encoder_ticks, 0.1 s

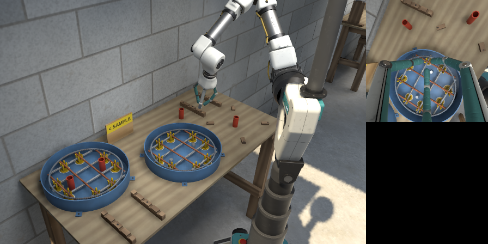R joints -19 140 13 132 -80 61 97, 362 -325 226, 12 -32 -94, -75 59 -30, 21, tips 0 -17 199, 14 8 199, -15 8 200. Torso joints 390. Base. Camera 348 1041 1073, 6 -82 -57, -99 -10 4
1834,3639,2190,3546,1139,2747,3147,21,0,-17,199,14,8,199,-15,8,200,390,0,0,2048

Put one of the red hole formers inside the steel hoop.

1949,3625,2077,3545,1129,2774,3081,21,0,-17,199,14,8,199,-14,8,200,391,0,0,2048
